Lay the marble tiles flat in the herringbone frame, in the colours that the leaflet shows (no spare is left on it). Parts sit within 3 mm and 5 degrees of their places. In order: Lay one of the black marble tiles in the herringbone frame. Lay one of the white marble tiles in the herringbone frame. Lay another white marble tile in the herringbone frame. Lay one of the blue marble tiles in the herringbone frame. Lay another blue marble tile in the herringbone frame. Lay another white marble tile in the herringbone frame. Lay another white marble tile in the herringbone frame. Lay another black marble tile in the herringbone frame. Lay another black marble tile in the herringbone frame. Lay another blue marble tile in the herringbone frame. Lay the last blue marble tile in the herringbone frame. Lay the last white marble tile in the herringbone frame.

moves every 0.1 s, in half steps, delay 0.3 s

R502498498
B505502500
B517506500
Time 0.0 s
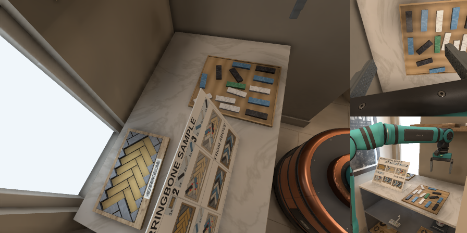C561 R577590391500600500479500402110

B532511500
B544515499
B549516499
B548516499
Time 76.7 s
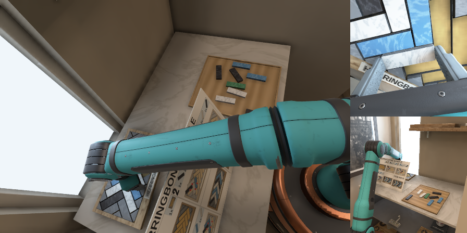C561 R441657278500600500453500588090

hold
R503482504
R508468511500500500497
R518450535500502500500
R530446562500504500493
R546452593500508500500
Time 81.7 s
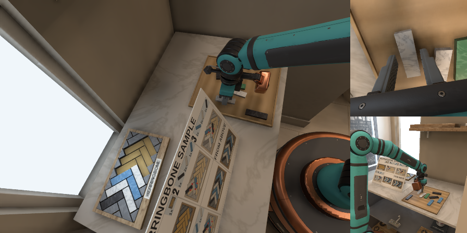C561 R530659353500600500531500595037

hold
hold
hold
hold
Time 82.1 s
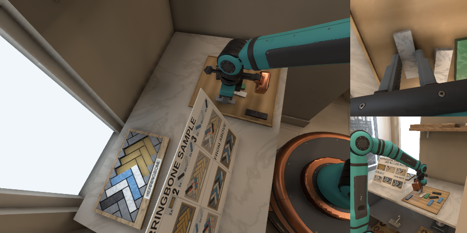C561 R530659353500600500531500595024

R500484500
R496470499
R481446500500496500500
R461432502500492500500
R429434502500484500500
R398450503500478500500
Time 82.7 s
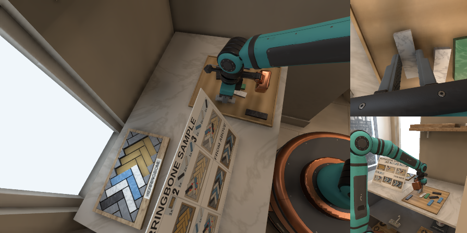C561 R529655353500600500531500595024

R376472496500472500500
R366490491500470500500
R363502480500468500500
R365508468500468502500
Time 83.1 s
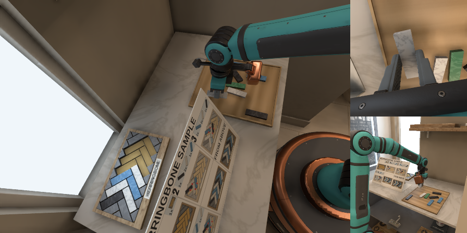C561 R515647354500600500521500598024

R367508451500468502500
R373506437500468502500
R382502424500468502500
R389498412500468502500
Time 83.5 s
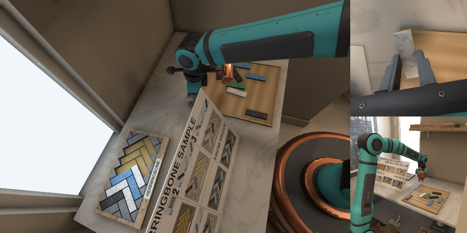C561 R493648350501600500503500600024

R395494404500470502500
R400490399500474502500
R402488397500476502500
R405486395500476502500
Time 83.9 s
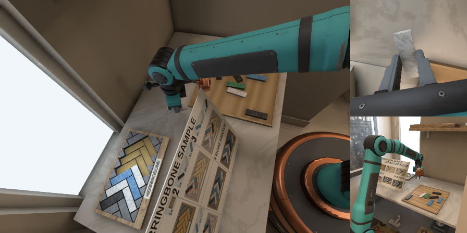C561 R475648338500600500486500599024

R406486394498478500500
R407486393498478500500
R406488392498480499500
R408488391499480502500
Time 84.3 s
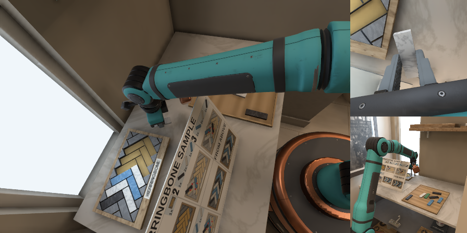C561 R459647321500600500473500596024

R409494392499480502500
R410498393499480502500
R416508403499482502500
R426518415499484502500
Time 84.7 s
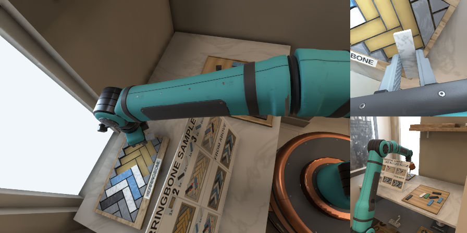C561 R444645304501600500462500593024

R443528433499488502500
R459534453
R477532470
R490524485500498500500
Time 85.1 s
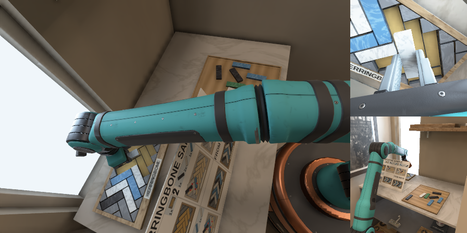C561 R432648290500600500454500589024

R497514494
hold
hold
R502498501
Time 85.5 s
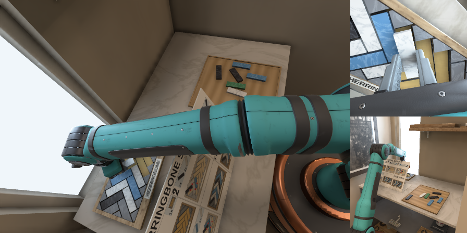C561 R429653286500600500453500588024

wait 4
R503496504
hold
R503496504
hold
hold
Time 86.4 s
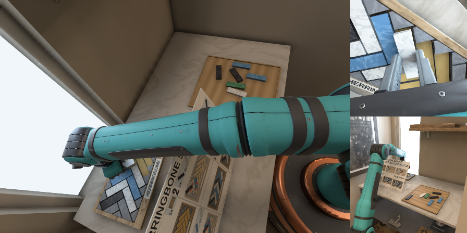C561 R428653287500600500452500588024

R502504501
R502512501
R502518501
R502518501
hold
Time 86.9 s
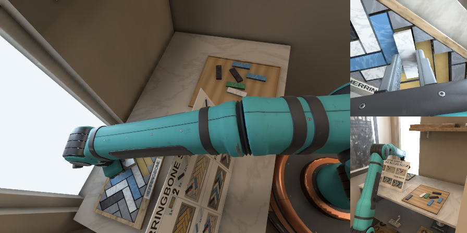C561 R429654287500600500452500588024

hold
hold
hold
R503498499499500502510
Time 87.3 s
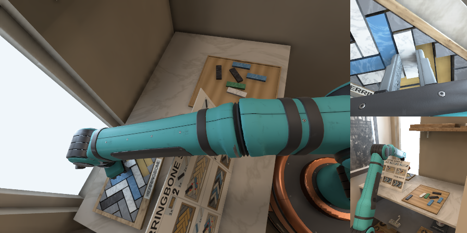C561 R429657287500600500452500588024

R503498499499500502508
hold
hold
hold
hold
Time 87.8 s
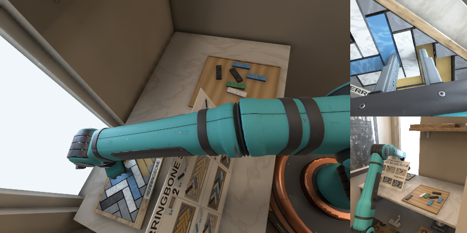C561 R429657287500600500452500588032

R504484505
R509468512500498500503
R524454531500496500500
R541448554500494500503
R561452579500492500500
R578460599500488500503
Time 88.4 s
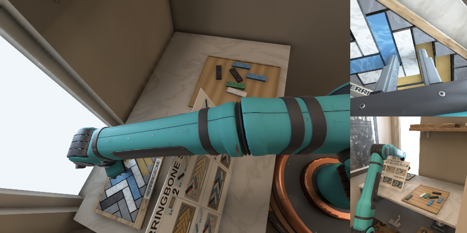C561 R429654288500600500452500588035

R588472608500486500500
R591482613500486500504
R594490613501486498500
R594496612501486498504
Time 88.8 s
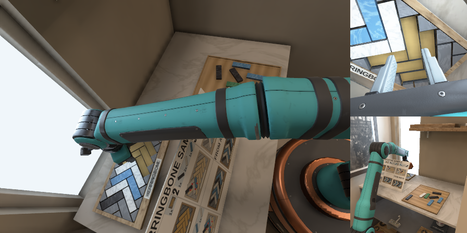C561 R438648300500600500448500585041

R597498610501486498500
R600500608500486500504
R604500605500486500500
R606502602502486501504
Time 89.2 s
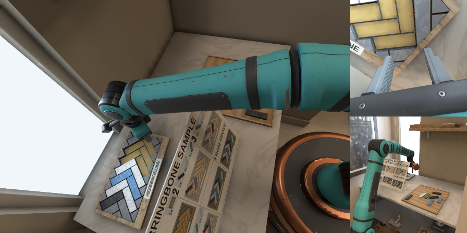C561 R453647318500600499441500581049

R609502598503486500500
R612502594503486500505
R619500585501484498500
R627500575501482499505
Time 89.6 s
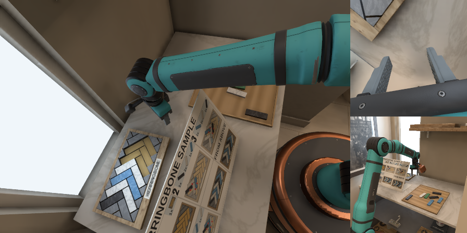C561 R469647335499600499435500576057

R633498560501482499500
R639496542501480499505
R642496525501480499500
R646494506501480499506
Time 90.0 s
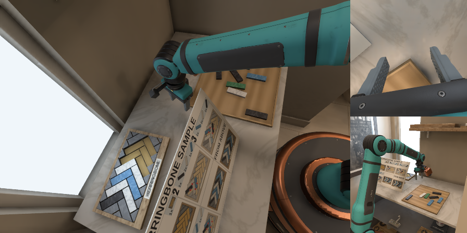C561 R488648348500600499428500570067

R644492488502478499500
R644492472502478499504
R642492458500478500500
R639494451500478500505
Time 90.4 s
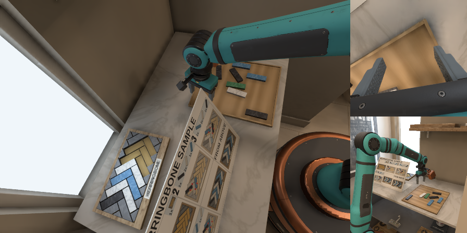C561 R510647352500600500421500561078

R636498444500478500500
R633502441502478499503
R621510442502480499500
R607518445501482497500
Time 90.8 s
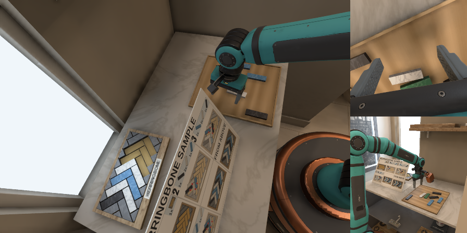C561 R532646346500600500414500551087

R582528455499486498500
R559536466499490498500
R536534478
R521526487
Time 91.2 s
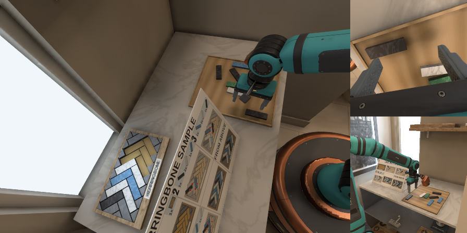C561 R551649337500600500409500541090

R510514494
R506506498
hold
hold
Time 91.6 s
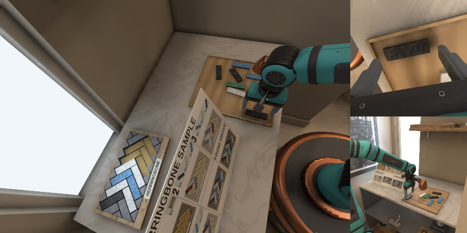C561 R557654334500600500408500538090

hold
hold
hold
R501498497
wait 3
R501510497
R502520499
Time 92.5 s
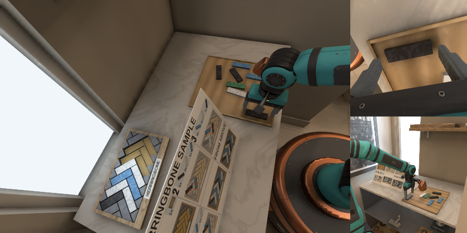C561 R557654334501600500408501538090

R502526499
R500522500
hold
R502506499
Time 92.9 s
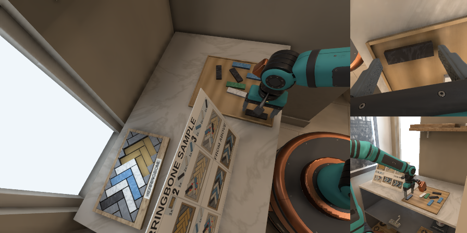C561 R557657334500600500408500538090

hold
R502500499500500500460
R502498499500500500460
R502498499500500500460
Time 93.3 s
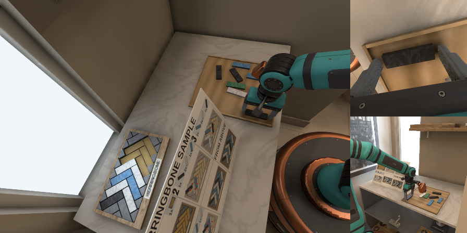C561 R557659334501600500408501538090

R502498499501500502490
R502498499501500502490
R501498497500500500490
hold
hold
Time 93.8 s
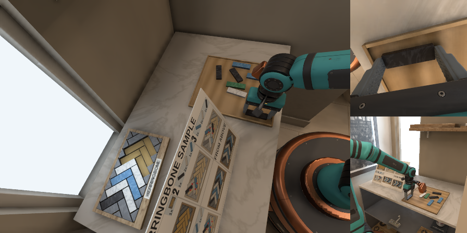C561 R557659334500600500408500538080

R500498500
hold
hold
R502498499
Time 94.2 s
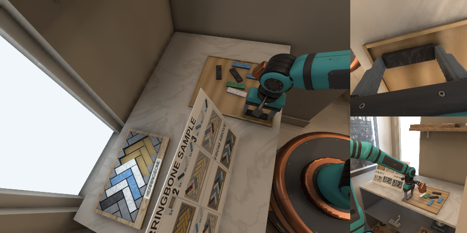C561 R557659334500600500408501538080

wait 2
R500484500
R494468502
R479446511500504500500
R457432522500510500500
R427434537500516500500
R400444550500522500500
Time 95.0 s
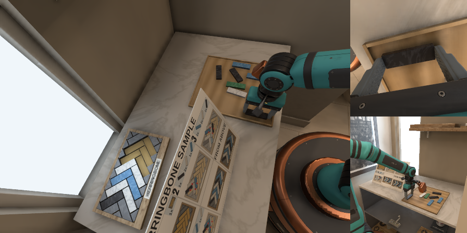C561 R556656334500600500408500538080

R381460557500526500500
R370474558501530502500
R363488554501530502500
R360494551501530502500
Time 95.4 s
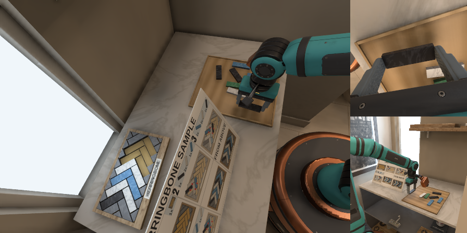C561 R545647340501600500412501547080

R357500542501530502500
R356502533500530503500
R353502514500530503500
R353502497498528501500
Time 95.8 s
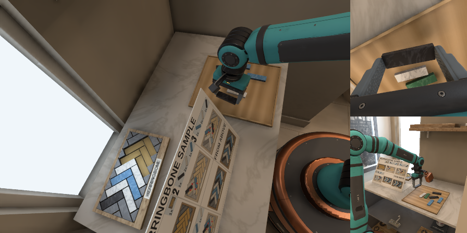C561 R523645349501600500420501560080

R357500473500526500500
R362498452500524500500
R372496429501520501500
R381494411500518503500
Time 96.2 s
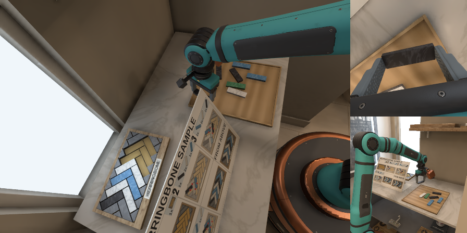C561 R500645351500600500431501573080

R391492396500516503500
R400490387499514502500
R407490380499512502500
R414492376499510502500
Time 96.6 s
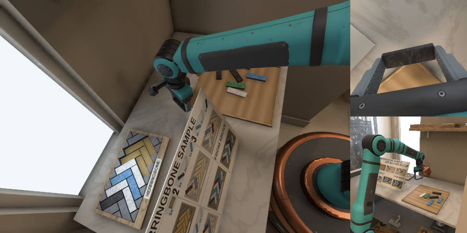C561 R479645341501600500440500580080

R418492372499510502500
R423496370499510502500
R425500369498508499500
R430506370498508499500
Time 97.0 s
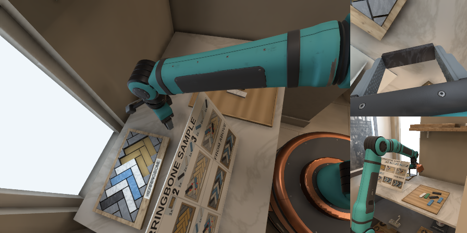C561 R464644322500600501446500584080

R436516380
R445522393499506502500
R458532416
R471536438499504502500
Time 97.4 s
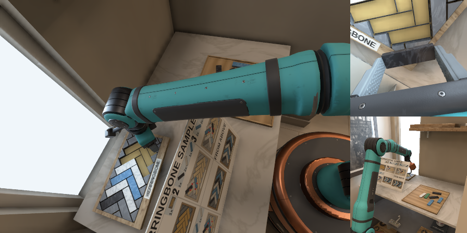C561 R452645302501600500450500587080

R484534463
R493526480
R497514494
hold
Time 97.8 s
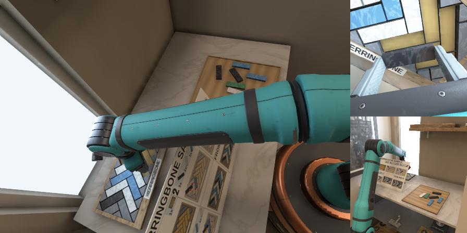C561 R445650289500600500452500588080

R502500501
hold
hold
hold
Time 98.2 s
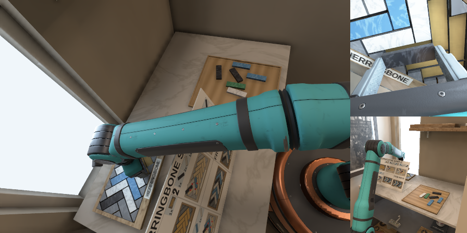C561 R444653287500600500453500588080

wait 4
R502504501
R502512501
R502518501
R502518501
hold
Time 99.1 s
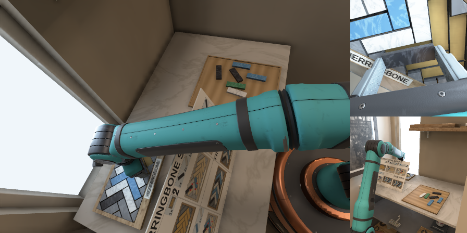C561 R444654287500600500452500588080

hold
hold
hold
R503498499500500500510
